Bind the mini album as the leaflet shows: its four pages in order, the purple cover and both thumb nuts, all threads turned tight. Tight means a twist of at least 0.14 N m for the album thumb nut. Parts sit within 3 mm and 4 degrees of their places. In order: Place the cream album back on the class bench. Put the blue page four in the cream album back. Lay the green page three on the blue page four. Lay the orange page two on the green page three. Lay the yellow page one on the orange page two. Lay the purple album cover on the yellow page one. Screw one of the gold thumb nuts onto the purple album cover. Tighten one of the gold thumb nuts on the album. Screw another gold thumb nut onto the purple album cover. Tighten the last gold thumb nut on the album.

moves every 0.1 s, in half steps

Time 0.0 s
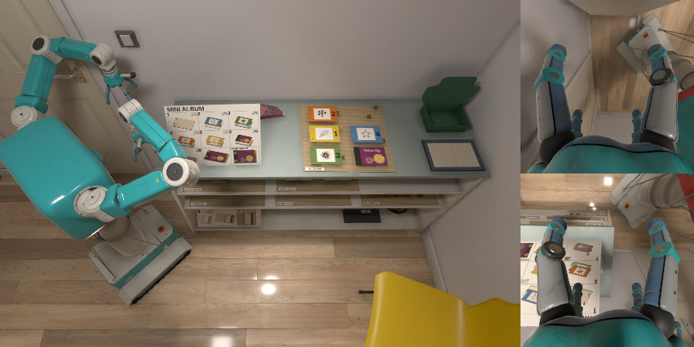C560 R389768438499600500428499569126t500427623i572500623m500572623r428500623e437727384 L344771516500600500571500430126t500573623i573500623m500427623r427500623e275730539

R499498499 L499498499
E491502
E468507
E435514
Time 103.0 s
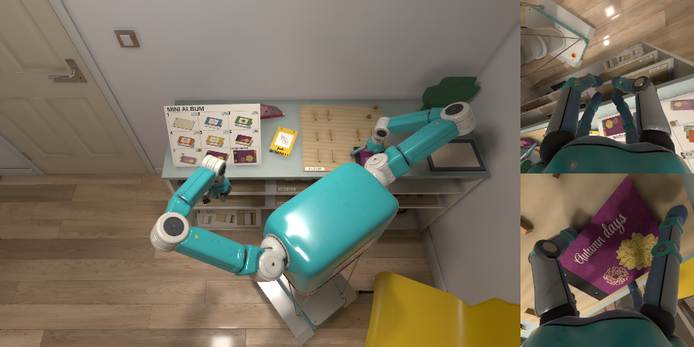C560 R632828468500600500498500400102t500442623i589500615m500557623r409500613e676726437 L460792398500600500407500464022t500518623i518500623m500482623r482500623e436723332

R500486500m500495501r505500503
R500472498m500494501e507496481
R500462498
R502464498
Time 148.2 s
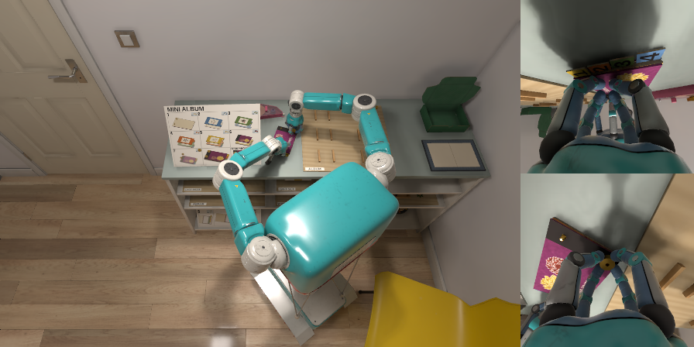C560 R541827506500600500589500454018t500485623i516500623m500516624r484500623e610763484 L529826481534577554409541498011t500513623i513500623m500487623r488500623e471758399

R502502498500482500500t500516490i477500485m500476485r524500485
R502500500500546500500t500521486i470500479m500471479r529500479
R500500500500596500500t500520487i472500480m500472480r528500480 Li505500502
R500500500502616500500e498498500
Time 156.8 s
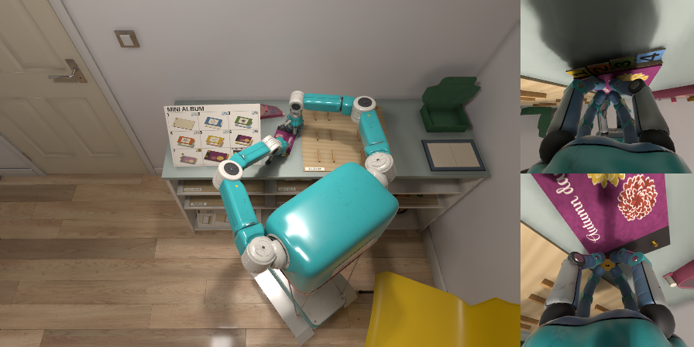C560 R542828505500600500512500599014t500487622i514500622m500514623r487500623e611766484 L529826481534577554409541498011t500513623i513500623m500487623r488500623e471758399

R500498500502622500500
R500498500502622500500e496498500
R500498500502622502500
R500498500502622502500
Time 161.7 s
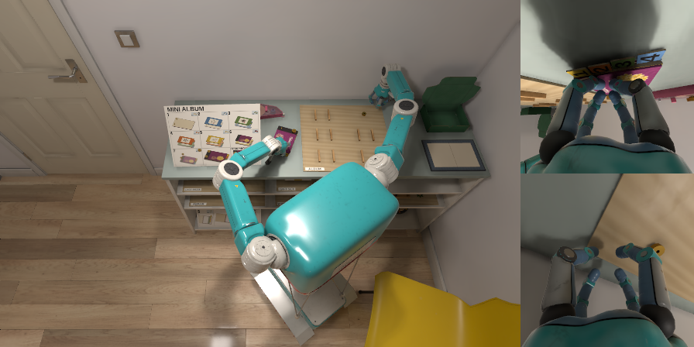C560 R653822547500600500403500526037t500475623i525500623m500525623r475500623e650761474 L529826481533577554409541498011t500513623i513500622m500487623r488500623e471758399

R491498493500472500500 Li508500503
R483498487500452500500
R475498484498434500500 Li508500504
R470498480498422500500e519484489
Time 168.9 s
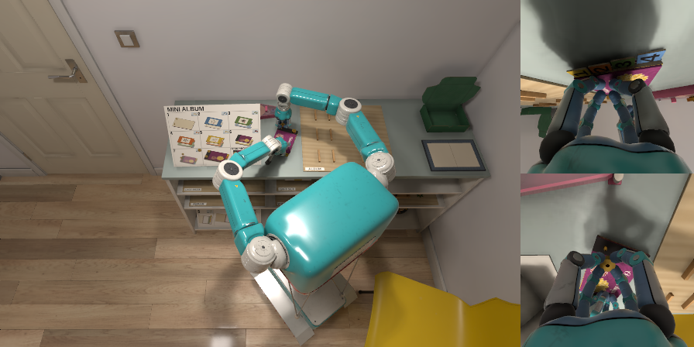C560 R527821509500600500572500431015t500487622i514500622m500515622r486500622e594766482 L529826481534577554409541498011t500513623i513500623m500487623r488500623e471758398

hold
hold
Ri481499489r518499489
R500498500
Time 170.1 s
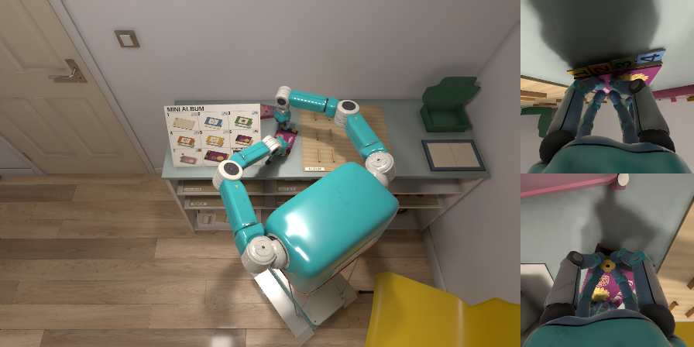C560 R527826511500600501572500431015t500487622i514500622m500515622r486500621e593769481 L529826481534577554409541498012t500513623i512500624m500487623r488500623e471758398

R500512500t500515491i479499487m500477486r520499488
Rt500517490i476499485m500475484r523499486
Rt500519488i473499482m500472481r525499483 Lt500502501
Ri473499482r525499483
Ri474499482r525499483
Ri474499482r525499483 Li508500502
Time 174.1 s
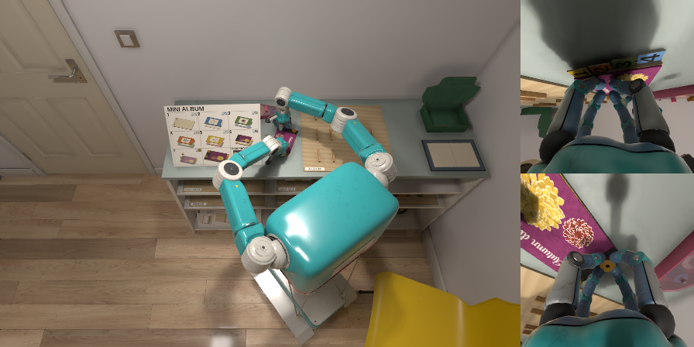C560 R526828511500600500530500595014t500487622i514500621m500514622r486500621e592778479 L529826481534577554409541498012t500513623i512500624m500487623r488500623e471758398

R500500500502616500500i474499483m501473481r525499483
R500502500502616500500i474499483m501473481r525499483e500508496
R500502500502616500500i474499483m501473481r525499483 Li509500502
R502500500502616500500t500519488i474499483m501472481r525499483
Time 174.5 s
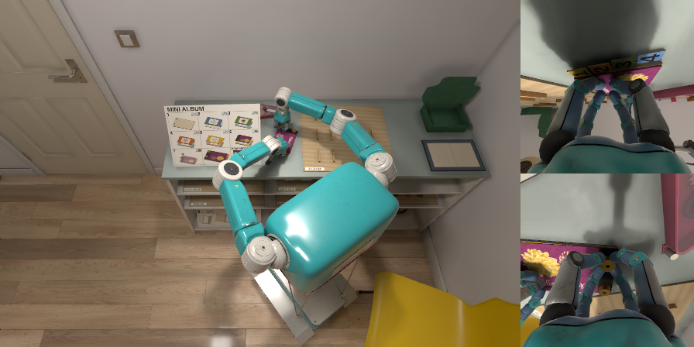C560 R526828511500600500592500539014t500487621i514500621m500515622r486500621e591780478 L529826481534577554409541498012t500513623i512500623m500487623r488500623e471758399

R502500500502610502500i474499483m501472481r525499483
R502502500500568500500i474499483m501473481r525499483 Lt500502502
R502500500500526500500i474499483m501473481r525499483
Ri474499483m501473481r525499483
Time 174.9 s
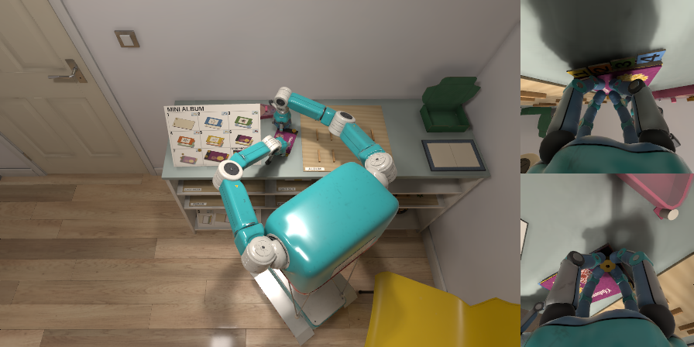C560 R526828511500600500599500487014t500487622i514500621m500514622r486500621e590782478 L529826481534577554409541498011t500512623i513500623m500487623r488500623e471758399

Ri474499483m501473481r525499483 Li508500503
Rt500515491i480499488m501478487r520499488 Lt500503501
Rt500505498i493500497m500492497r507500497
Rt500499500i501500500m500501500r499500500 Li507500504
R502498500t500498500i502500500m500502500r498500500
Rt500497500i503500500m500503500r497500500 Lt500503501
R500496500t500496500i503500500m500504500r496500500
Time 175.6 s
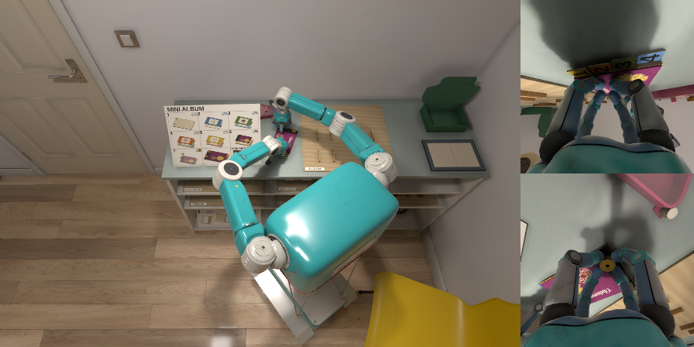C560 R526828511500600500599500487019t500484622i517500622m500517622r484500622e591782478 L529826481534577554409541498011t500512623i513500623m500487623r488500623e471758398

R500494500500490500500t500489500i511500500m500510500r489500500 Lt500503501
R500494500500450500500t500490501i509500501r490500501
R502496500500406500500i508500501m500507501 Lt500503501i508500503
R500496500498384500500m500504501r496500501e505482508
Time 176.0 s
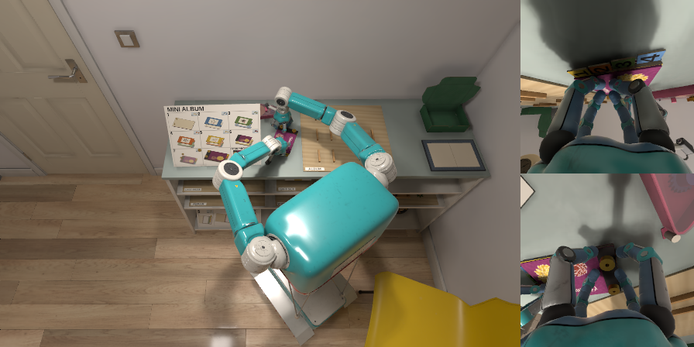C560 R526827511500600500594500534039t500474623i526500623m500526623r474500623e591781478 L529826481534577554409541498011t500513623i513500623m500487623r488500623e471758398

R500498498498380500500
R502498500498382500500t500499500
R502498500498380500500r499500500
R500498500498380500500
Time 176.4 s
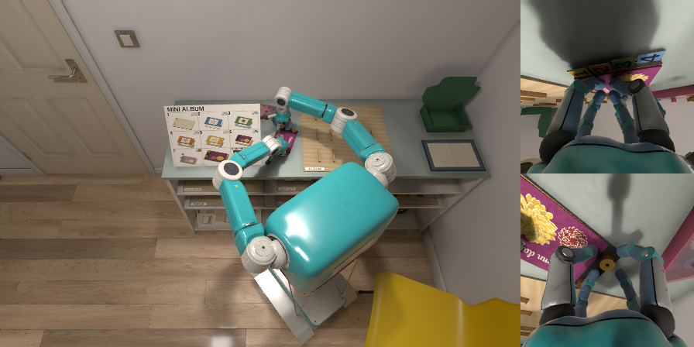C560 R526827511500600500532500595041t500473623i527500623m500527623r473500623e592778479 L529826481534577554409541498011t500513623i513500623m500487623r488500623e471758398

R500498500498382498500
R500496500500380500500e502484504 Li508500502
R502496500500380500500
R502496500498382500500
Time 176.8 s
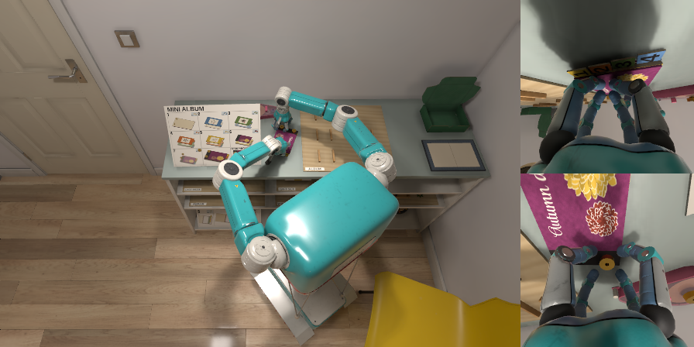C560 R527827511500600500447500585041t500472623i527500623m500527623r472500623e592775480 L529826481533577554409541498011t500513623i513500623m500487623r488500623e471758398

R500498498498380498500
R500498500498380498500
R500498500498380500500
R502498500498380500500
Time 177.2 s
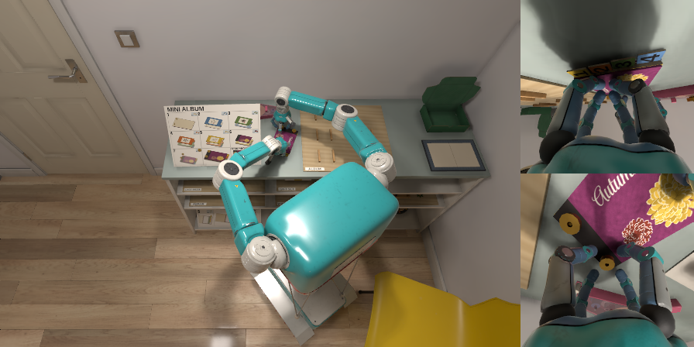C560 R526827511500600500401500511041t500472623i527500623m500527623r472500623e592774480 L529826481534577554409541498011t500513623i513500623m500487623r488500623e471758399

R502496498498382500500e504488504 Li507500503
R500496498498382500500
R500498500500380500500
R500498500500380500500
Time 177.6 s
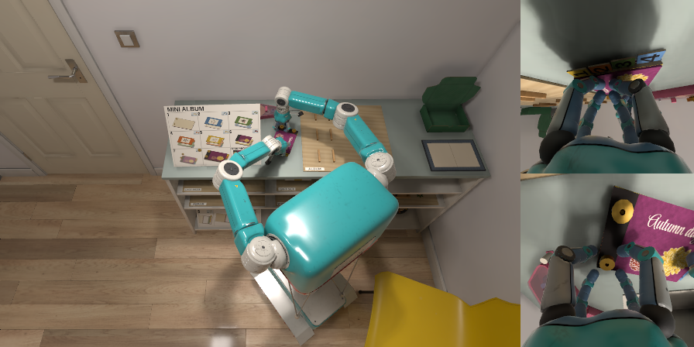C560 R526827511500600500421500438041t500472623i527500623m500527623r472500623e593772481 L529826481534577554409541498011t500513623i513500623m500487623r488500623e471758399

R502496500498382500500
R502496500498380500500
R500498500498380500500t500504500i497500500m500496500r504500500 Li507500504
R500498498500380500500t500512500i489500500m500488500r511500500e496488504
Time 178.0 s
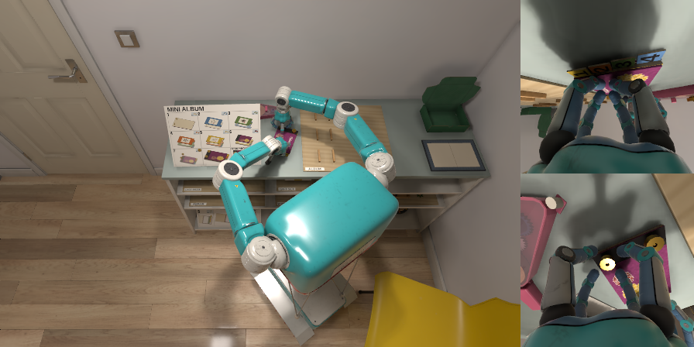C560 R526827511500600500499500400040t500473623i527500623m500527623r473500623e593771481 L529826481533577554409541498011t500513623i513500623m500487623r488500623e471758399

R500498498500380500500t500512500i489500500m500488500r511500500
R502498500498382500500t500512500i488500500m500487500r512500500
R502498502498390500500t500505500m500495500
R500500500500430500500t500506497i492500496m500491495r508500496 Li508500503
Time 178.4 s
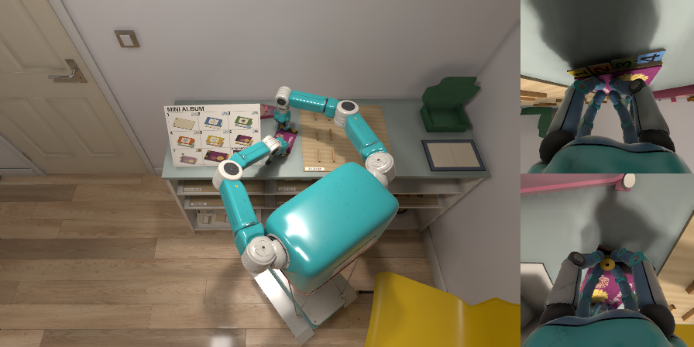C560 R526827511500600500579500439018t500485624i516500624m500516624r484500624e593769481 L529826481534577554409541498012t500513623i512500624m500487623r488500623e471758398

R500502498500482500500t500513492i482500489m500480487r518500489
R502502500500546500500t500520486i473500480m500470478r527500480 Li508500502
R500500500502594500500
R500498500502616500500e502502498
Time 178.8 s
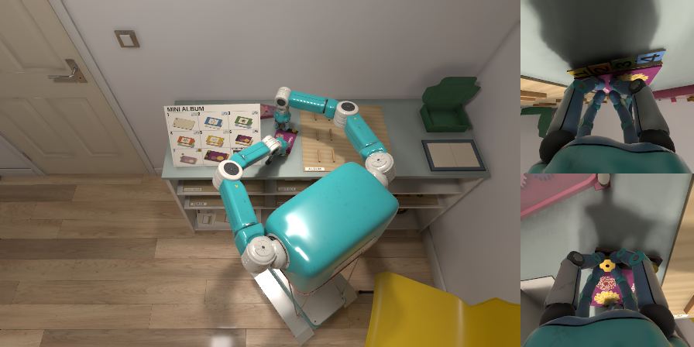C560 R526828511500600500548500412014t500487622i514500622m500514622r486500621e593770481 L529826481534577554409541498012t500513623i513500623m500487623r488500623e471758398

R502498498502620500500
R500498498502620500500r525500483 Lt500502501
R500498498502620500500
R500498500502620502500
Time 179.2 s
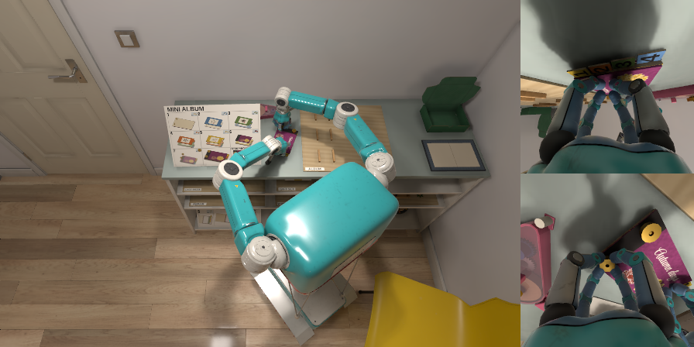C560 R526828511500600500460500408014t500487622i514500622m500514622r486500621e592771481 L529826481533577554409541498011t500513623i513500623m500487623r488500623e471758399

R500498500502620502500e500502500
R500498498500620500500
R500498498500620500500
R500498500502620500500
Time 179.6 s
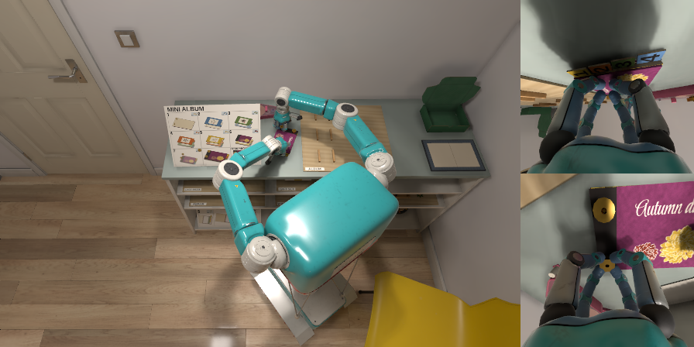C560 R526828511500600500403500474014t500486622i514500622m500514622r486500622e592772481 L529826481534577554409541498011t500513623i513500623m500487623r488500623e471758399

R500498500502620500500
R500498500502620502500
R500498500502622502500e502504500
R500498500502620500500
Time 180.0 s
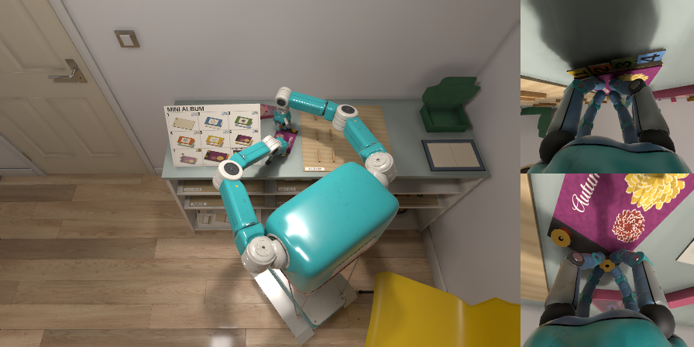C560 R526828511500600500420500560014t500486622i514500621m500514622r486500622e592774480 L529826481533577554409541498011t500513623i513500623m500487623r488500623e471758399

R500498500502620500500 Li507500503
R500498500502620500500
R500498500502620500500
R500498500502620502500
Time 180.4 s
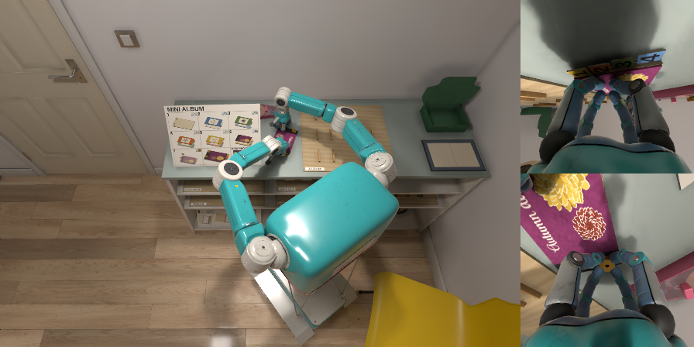C560 R526828511500600500496500600014t500486622i514500621m500514622r486500622e592776479 L529826481533577554409541498011t500513623i513500623m500487623r488500623e471758399

R502498500502622502500e502506500
R500498500502620500500
R500498500502620500500
R502498500502620502500
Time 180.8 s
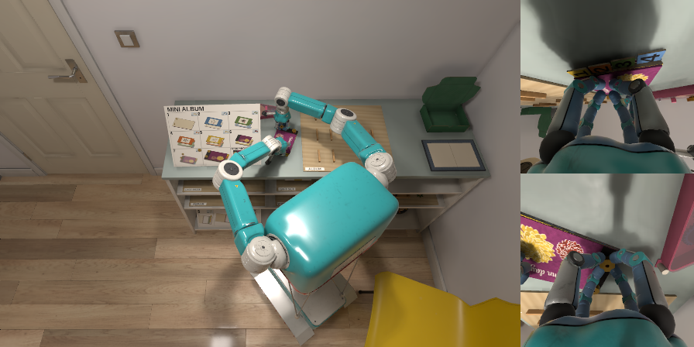C560 R526828511500600500576500565014t500487622i514500621m500514622r486500622e591778479 L529826481534577554409541498011t500513623i513500623m500487623r488500623e471758399

R502498498502620502500
R500498498500620500500
R500498498500612500500e496506496
R500498498502570500500
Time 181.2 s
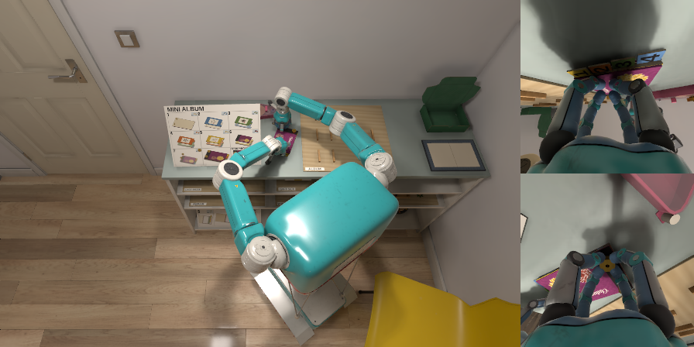C560 R526828511500600500599500488014t500487622i514500621m500514622r486500622e591781478 L529826481534577554409541498011t500513623i513500623m500487623r488500623e471758399

R500498498502526500500
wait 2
Rt500515491i480500488m500478486r520500488
R500496498t500505498i493500497m500492497r507500497 Lt500502502
Rt500499500i501500500m500501500r499500500
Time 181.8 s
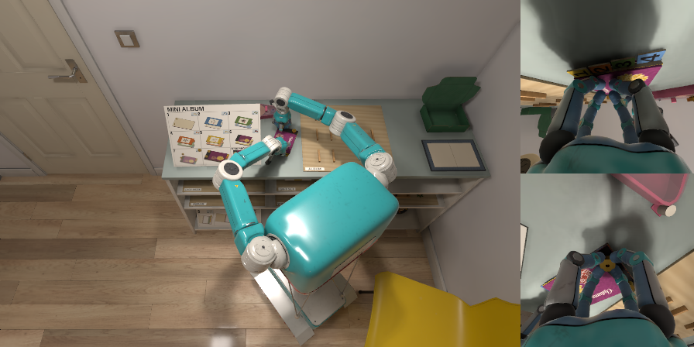C560 R526828511500600500599500483015t500486622i514500622m500514622r486500622e591781478 L529826481534577554409541498011t500513623i513500623m500487623r488500623e471758399

R500494500t500498500i502500500m500502500r498500500
Rt500497500i502500500m500503500r497500500 Lt500502501i507500503
R502494500500492500500t500496500i503500500m500503500r496500500
R502496500498450500500t500490500i510500500m500511499r490500500
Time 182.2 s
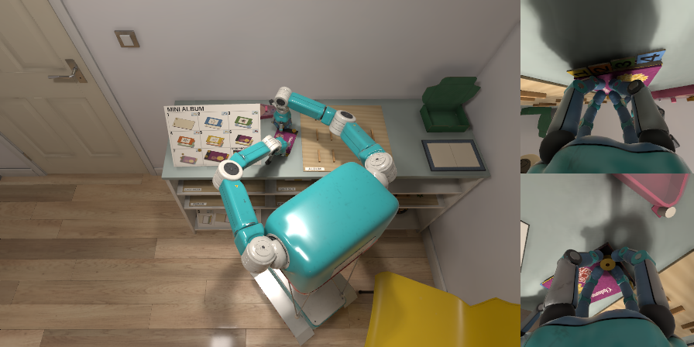C560 R526827511500600500599500486022t500483622i517500622m500518623r483500622e591781478 L529826481534577554409541498011t500512624i513500623m500487623r488500623e471758399

R502496500498406500500t500490501m500510500r490500501 Lt500503501
R500498500498384500500i508500501
R500498500500380500500
R502498500500380500500
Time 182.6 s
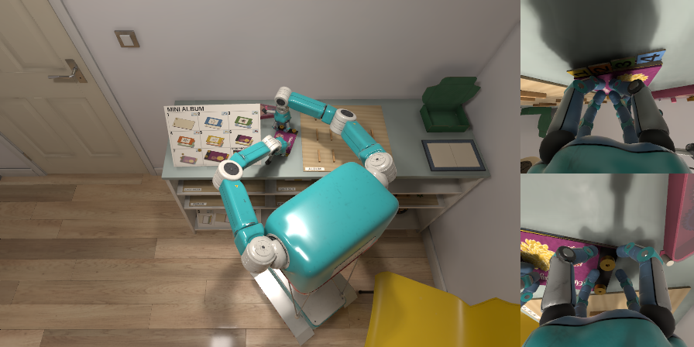C560 R526827511500600500573500569041t500473623i527500623m500527623r474500623e591779479 L529826481534577554409541498011t500512623i513500623m500487623r488500623e471758399

R502496500498380500500t500499500i501500500e504484506
R502498500498380498500i501500500r499500500
R500498500498380500500
R500498500498380500500
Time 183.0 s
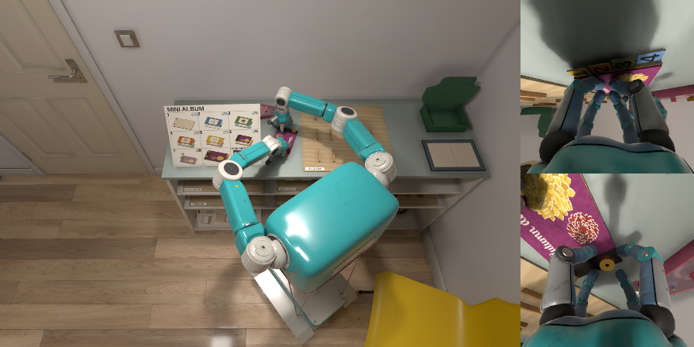C560 R526827511500600500503500600042t500472623i527500623m500527623r473500623e592776479 L529826481534577554409541498011t500512623i513500623m500487623r488500623e471758399

R502496500498380500500 Lt500503501
R502498500498380500500
R500498500500380500500e502486504 Lt500504500
R500498498500380500500
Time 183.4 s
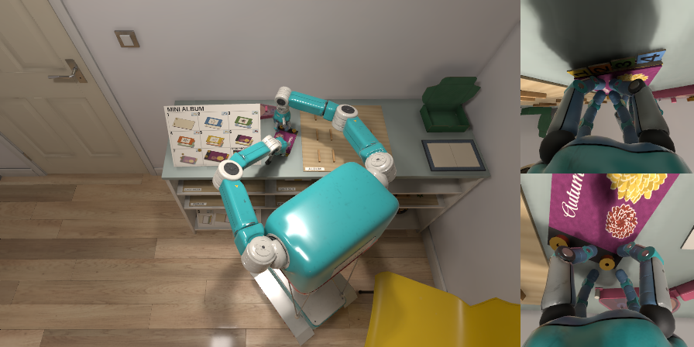C560 R526827511500600500417500556042t500472623i527500623m500527623r473500623e592774480 L529826481534577554409541498012t500513623i513500623m500487623r488500623e471758398

R502498498498380498500 Li507500503
R500498500498378498500
R500498500498380500500 Lt500502501i507500503
R502498498498380500500
